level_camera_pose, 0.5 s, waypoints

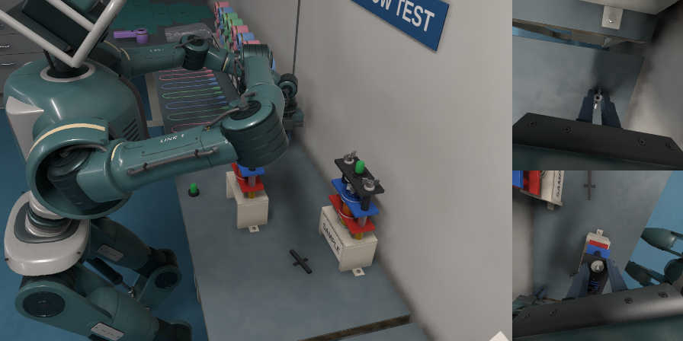R 7 549 872, 0 100 0, -70 0 -71, 32. L 111 776 1242, 0 100 0, 98 0 19, 14. Base. Camera 790, 2 58 81, 100 -3 0
R502637468500600500430500429032 L528694561500600500598500519014 B500500500

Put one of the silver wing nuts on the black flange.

R502631466500600500430500429032 L527687559500600500598500520000
